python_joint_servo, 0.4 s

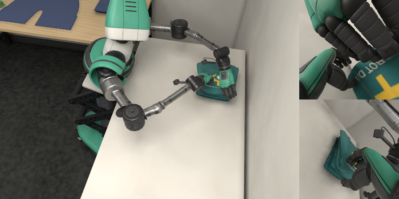R joints 107 55 -84 105 111 -46 -46, 576 -70 96, 31 20 -93, 9 97 24, 46, tips 15 16 124, 21 78 125, 4 77 125, -13 78 122, -27 80 109. L joints 110 6 -81 53 91 -61 -56, 710 -72 95, 48 12 -87, 1 99 15, 46, tips 15 -16 125, 21 -77 125, 4 -77 126, -12 -78 122, -28 -80 109. Torso joints 119. Base. Camera 530 -1213 1268, -14 64 -75, 98 22 0
right.servo_j([1.875, 0.956, -1.462, 1.826, 1.945, -0.802, -0.799])
right.gripper.move(0.046)
right.move_thumb(0.015, 0.016, 0.124)
right.move_index(0.021, 0.078, 0.125)
right.move_middle(0.004, 0.077, 0.125)
right.move_ring(-0.013, 0.078, 0.122)
right.move_little(-0.027, 0.080, 0.109)
left.servo_j([1.928, 0.105, -1.421, 0.924, 1.594, -1.060, -0.983])
left.gripper.move(0.046)
left.move_thumb(0.015, -0.016, 0.125)
left.move_index(0.021, -0.077, 0.125)
left.move_middle(0.004, -0.077, 0.126)
left.move_ring(-0.012, -0.078, 0.122)
left.move_little(-0.028, -0.080, 0.109)
torso.move(0.119)
base.move(0.000, 0.000, 0.000)

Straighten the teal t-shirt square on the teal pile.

right.servo_j([1.944, 0.946, -1.502, 1.817, 1.920, -0.865, -0.772])
right.move_middle(0.004, 0.078, 0.125)
right.move_little(-0.027, 0.079, 0.109)
left.servo_j([1.903, 0.124, -1.385, 0.947, 1.611, -1.014, -0.978])
left.move_thumb(0.015, -0.015, 0.125)
left.move_middle(0.004, -0.078, 0.125)
left.move_little(-0.028, -0.079, 0.109)
